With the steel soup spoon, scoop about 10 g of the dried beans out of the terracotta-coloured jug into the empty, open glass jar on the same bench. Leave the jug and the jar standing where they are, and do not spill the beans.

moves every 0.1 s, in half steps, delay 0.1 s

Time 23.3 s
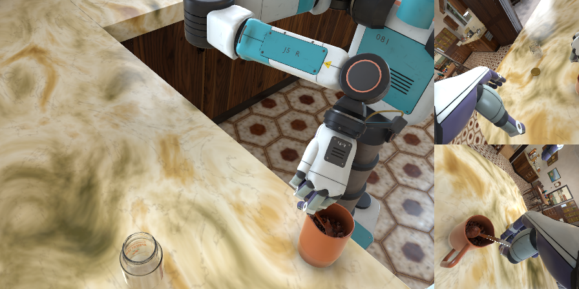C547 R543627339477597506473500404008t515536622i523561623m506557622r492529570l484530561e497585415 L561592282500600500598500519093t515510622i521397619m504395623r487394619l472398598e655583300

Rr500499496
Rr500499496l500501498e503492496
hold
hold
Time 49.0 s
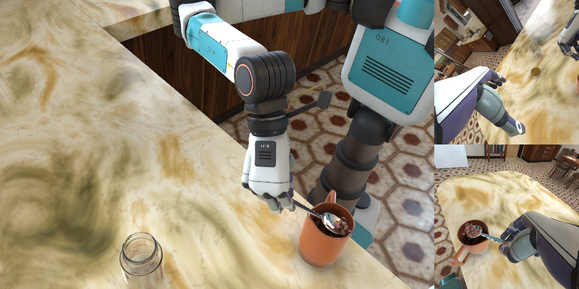C547 R534629341540591508474520406007t515537622i523561622m507556622r492529564l483531557e489593436 L561592281500600500598500519093t515510622i521397619m504395623r487394619l472398598e655583300

R498502502501502494500
R498502502502502492500
R498502502500500492500
R498500502500500492500
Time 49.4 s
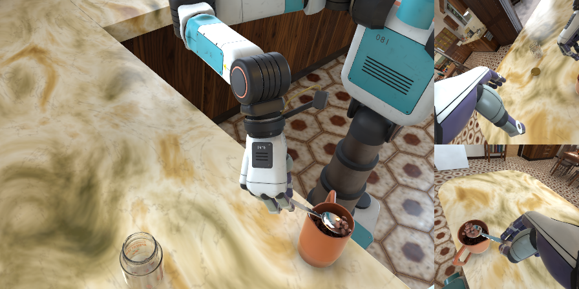C547 R534629341545589509474522406007t515537622i523561622m507556622r492529564l483531557e489595437 L561592281500600500598500519093t515510622i521397619m504395623r487394619l472398598e655583300

R496500501501500494500
R496500501501500494500
R497502504499500494500
R495502503497500493500
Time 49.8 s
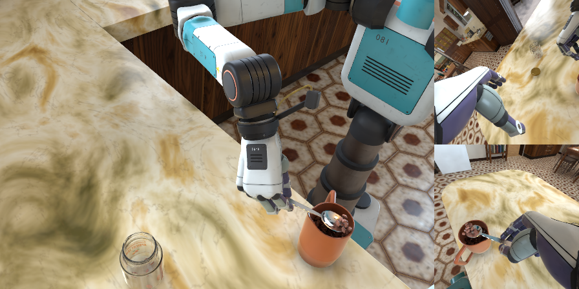C547 R533629341549587509476524406007t515537622i523561622m507556622r492529564l483531557e489596438 L561592281500600500598500519093t515510622i521397619m504395623r487394619l472398598e655583300

R495502503497500493500
R496502501499500494500e498500508
R496502501499500494500
R493502503498500491500
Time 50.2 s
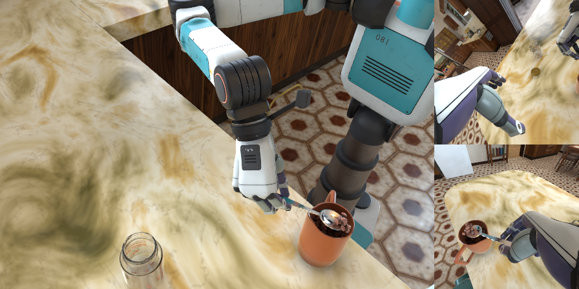C547 R532630342553584508477524406007t515537622i523561622m507556622r492529564l483531557e489597440 L561592281500600500598500519093t515510622i521397619m504395623r487394619l472398598e655583300

R493504503496500489500
R493506503494502487500
R493506503494500487500
R495506503497500485500
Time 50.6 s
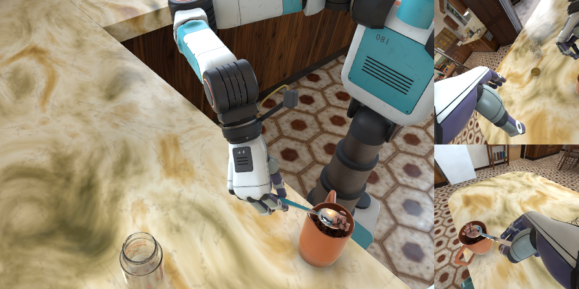C547 R531631342560579505478523405007t515537622i523561622m507556622r492529564l483531557e489601443 L561592281500600500598500519093t515510622i521397619m504395623r487394619l472398598e655583300

R493502503497500485500
R493496503495500485500
R493494503496500487500
R495494503498500491500
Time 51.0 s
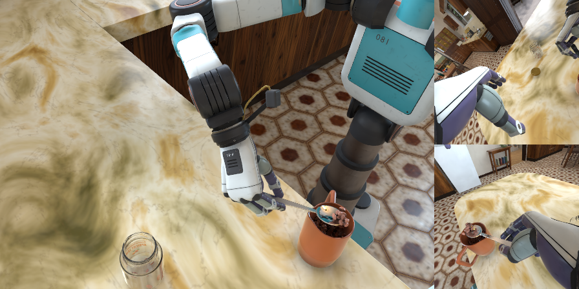C547 R530631342569572503481522404007t515537622i523561622m507556622r492529564l483531557e489604445 L561592281500600500598500519093t515510622i521397619m504395623r487394619l472398598e655583300

hold
R500496502
hold
hold
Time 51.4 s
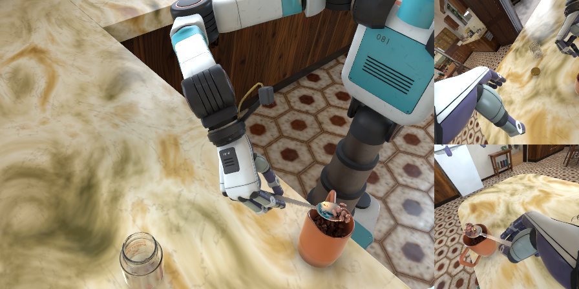C547 R530630343571571503482522404007t515537622i523561622m507556622r492529564l483531557e490605446 L561592281500600500598500519093t515510622i521397619m504395623r487394619l472398598e655583300

hold
hold
R494498501498500498500
R487496502499502496500
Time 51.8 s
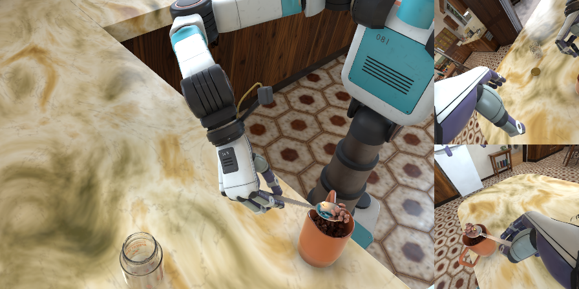C547 R529630343571570503482522404007t515537622i523561622m507556622r492529564l483531557e489605446 L561592281500600500598500519093t515510622i521397619m504395623r487394619l472398598e655583300

R477494504499506494500
R465494503499508496500
R448494504499512496500
R436496506499516496500
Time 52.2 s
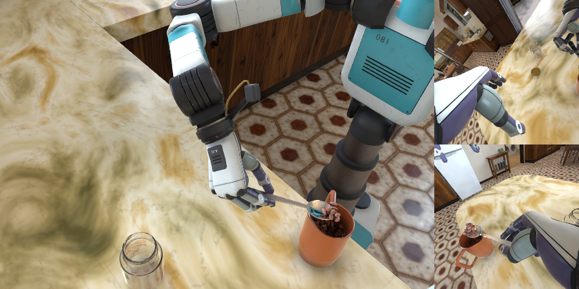C547 R523629343573568498478522405007t515537622i523561622m507556622r492529564l483531557e489605449 L561592281500600500598500519093t515510622i521397619m504395623r487394619l472398598e655583300

R426498506500518498500
R417498506500522500500
R413498506500524502500e496488522
R413500507500522502500e497488518
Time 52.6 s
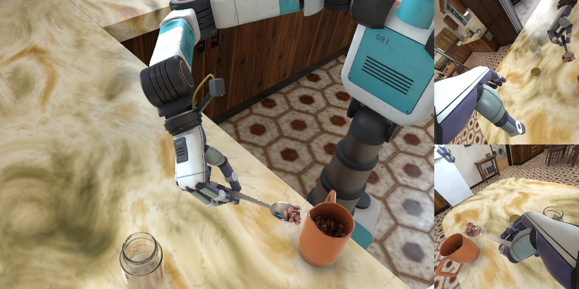C547 R505629343573567487464522409007t515537622i523561622m507556622r492529564l483531557e488604454 L561592281500600500598500519093t515510622i521397619m504395623r487394619l472398598e655583300

R413500507500522500500e497490514
R413500506500524500500
R411498505500524500500
R413498507500524500500
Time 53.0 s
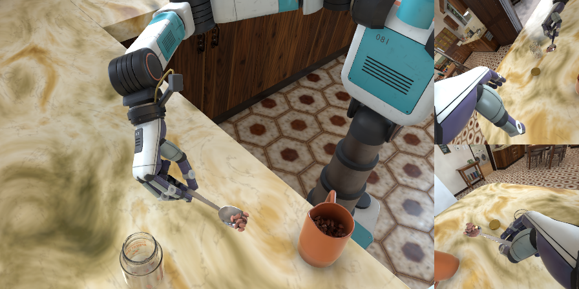C547 R488629344570567476450522416007t515537622i523561622m507556622r492529564l483531557e488602455 L561592281500600500598500519093t515510622i521397619m504395623r487394619l472398598e655583300

R415500506500522502500t502516493i499490498m499497499
R418500504500522502500
R427504506502520502500
R440512505504516503500
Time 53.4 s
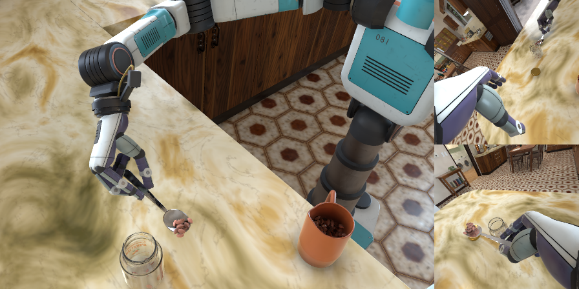C547 R466629345564567463435522427006t515537622i524561623m506556622r492529564l483531557e488601454 L561592282500600500598500519093t515510622i521397619m504395623r487394619l472398598e655583300

R453518499506512503500
R465518499505510505500
R480512500503508505500
R487506502
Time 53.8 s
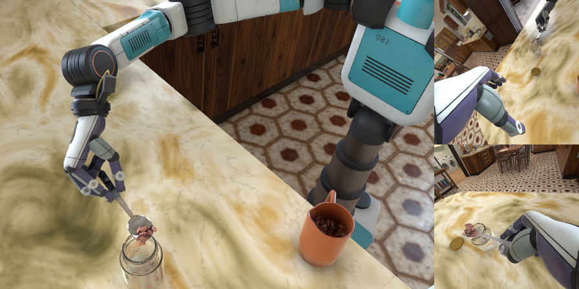C547 R456633345559570460428523434006t515537622i524560622m506556622r492529564l483531557e488601451 L561592281500600500598500519093t515510622i521397619m504395623r487394619l472398598e655583300

R494502501502502502500
R500500502
hold
hold
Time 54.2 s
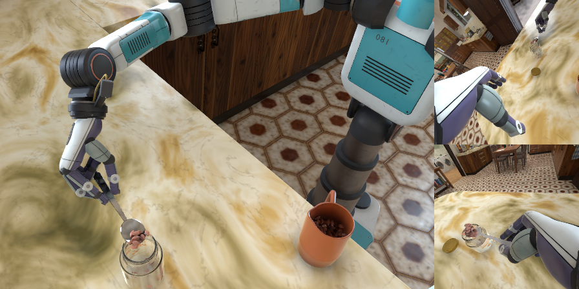C547 R455634345558571460427522435006t515537622i524560622m506556622r492529564l483531557e488601451 L561592281500600500598500519093t515510622i521397619m504395623r487394619l472398598e655583300

R500496500502500502500
R500492498505500505500
R501484496513500509500
R503480496520500512500
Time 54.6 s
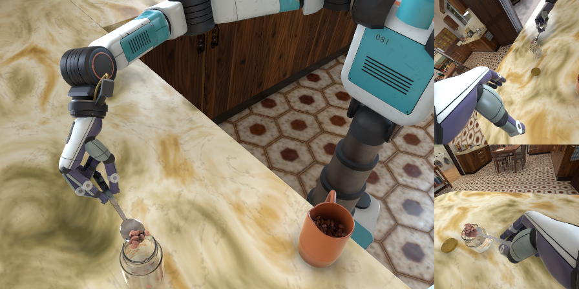C547 R455633345556573461427522436006t515537622i524560622m506556622r492529564l483531557e488600450 L561592281500600500598500519093t515510622i521397619m504395623r487394619l472398598e655583300

R503476493523500517500e494454476
R503472493527500519500
R504468491528500522500
R509470487528500522500
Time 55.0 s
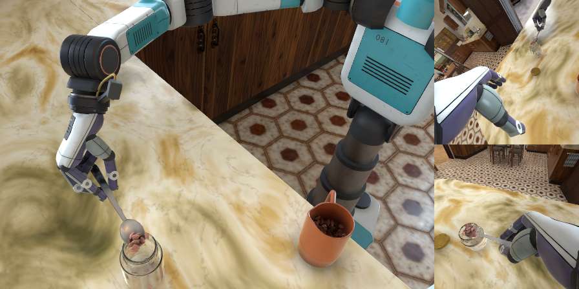C547 R455629344547585475424524440006t515537622i524560622m506556622r492529564l483531557e487591445 L561592281500600500598500519093t515510622i521397619m504395623r487394619l472398598e655583300

R511470484529500520500
R511468484531500520500
R514470482531500520500
R516472481529500520500
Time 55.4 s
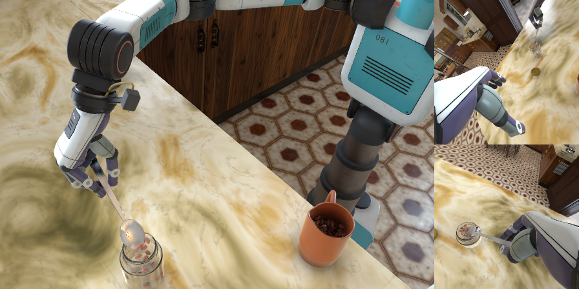C547 R457622341530595498420524446006t515537622i524560622m506556622r492529564l483531557e490580432 L561592281500600500598500519093t515510622i521397619m504395623r487394619l472398598e655583300

R516474479528500522500
R516476479528500522500
R516480479525500519500
R514484482522500514500
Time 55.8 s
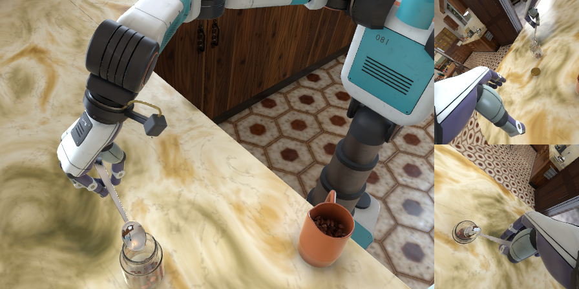C547 R459617338517597516416523451006t515537622i524560622m506556622r492529564l483531557e494574422 L561592281500600500598500519093t515510622i521397619m504395623r487394619l472398598e655583300

R508488489514500511500
R505492495509500506500
R502486498506500503500
R504476501504500503500
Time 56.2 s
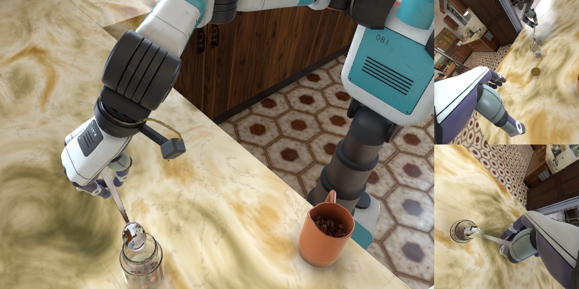C547 R461614335508595528414521454006t515537622i524560622m506556623r492529564l483531557e499571413 L561592281500600500598500519093t515510622i521397619m504395623r487394619l472398598e655583300

R507460503503498505500
R519448506505494505500e505464505
R552456506505486505500
R584476506505478505500
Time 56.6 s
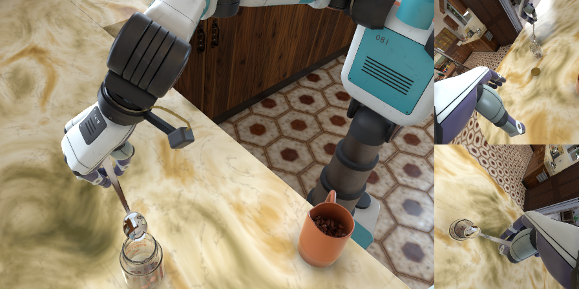C547 R464605336504595532415520451006t515537622i524560622m506556623r492529564l483531557e499565414 L561592281500600500598500519093t515510622i521397619m504395623r487394619l472398598e655583300

R598490507504474503500
R598492507502474502500
R601492505502474502500
R603492506502474502500e501484506
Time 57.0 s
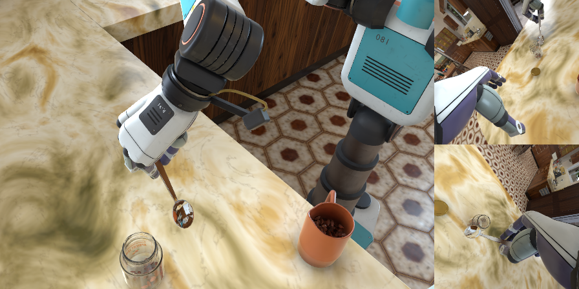C547 R485603337494594533425518436006t515537622i524560622m506556623r492529564l483531557e497563419 L561592281500600500598500519093t515510622i521397619m504395623r487394619l472398598e655583300

R603492504502474502500
R601494505502474500500
R601494505504474501500
R601494505504474503500
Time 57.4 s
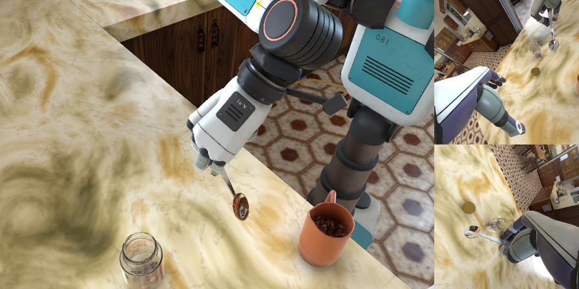C547 R507602339485593532439517422006t515537622i524560622m506556623r492529564l483531557e498560418 L561592281500600500598500519093t515510622i521397619m504395623r487394619l472398598e655583300

R601492505502474502500
R598494507502474502500e519484477
R584500506502478502500
R569504503502482500500
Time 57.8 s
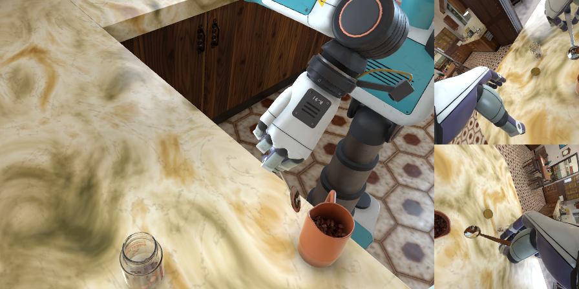C547 R526600340477592530453517413006t515537622i524560622m506556623r492529564l483531557e501558415 L561592281500600500598500519093t515510622i521397619m504395623r487394619l472398598e655583300

R538512501
R512518502500498500500
R500512502
hold
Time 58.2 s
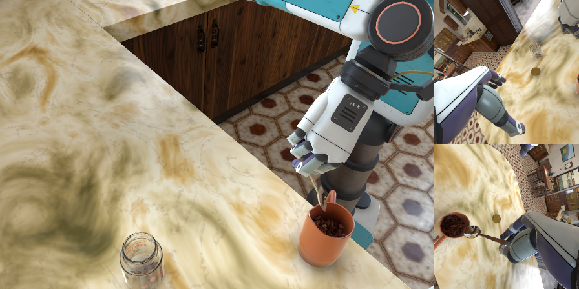C547 R536603340474592529461517410006t515537622i524560622m506556623r492529564l483531557e503559411 L561592281500600500598500519093t515510622i521397619m504395623r487394619l472398598e655583300

hold
R504508499
R509522498502500502500
R517540497501502506500
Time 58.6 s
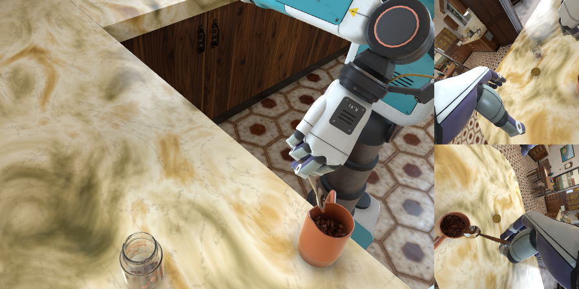C547 R536605340474592529460517410006t515537622i524560622m506556623r492529564l483531557e504560410 L561592281500600500598500519093t515510622i521397619m504395623r487394619l472398598e655583300

R525552497500502508500
R525556495501502506500
R522556494499502504500e516522472
R519550496e510518482
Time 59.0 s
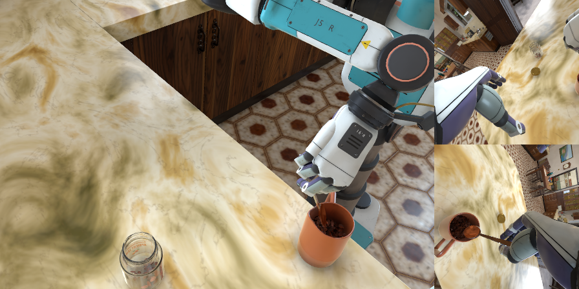C547 R541617339469590530458516410006t515537622i524560622m506556623r492529564l483531557e507565404 L561592281500600500598500519093t515510622i521397619m504395623r487394619l472398598e655583300

R519542498498500498500
R515532497498500491500
R509524498496500487500
R504516499496500487500
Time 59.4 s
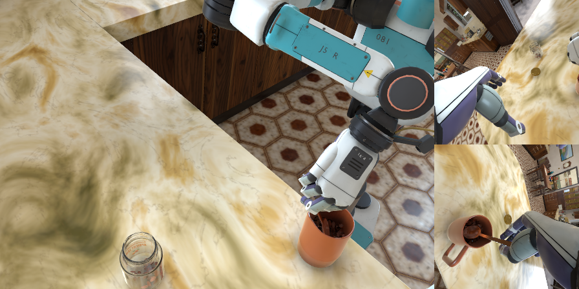C547 R544625338473592529458516410006t515537622i524560622m506556623r492529564l483531557e506570403 L561592281500600500598500519093t515510622i521397619m504395623r487394619l472398598e655583300

R502508500496500487500
R500504502496500487500
R498502502494500487500
R493500503495500485500
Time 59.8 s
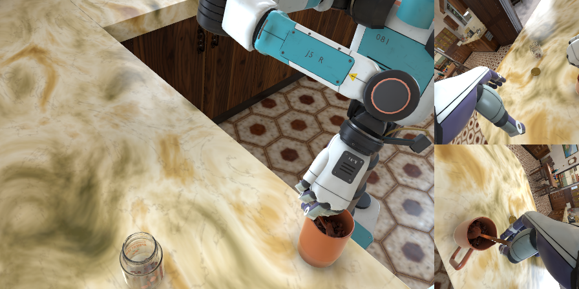C547 R545627338482595526460518410006t515537622i524560622m506556623r492529564l483531557e503573406 L561592281500600500598500519093t515510622i521397619m504395623r487394619l472398598e655583300

R489498504495500483500
R485496505493500482500
R484494507493500482500
R484494507494500480500
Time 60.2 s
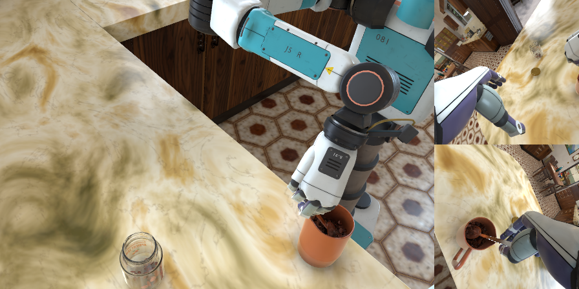C547 R542627338494597522462518409006t515537622i524560622m506556623r492529564l483531557e498576413 L561592281500600500598500519093t515510622i521397619m504395623r487394619l472398598e655583300

R485494505494500480500
R485498505496500481500
R485498505496500481500
R485498505493500482500
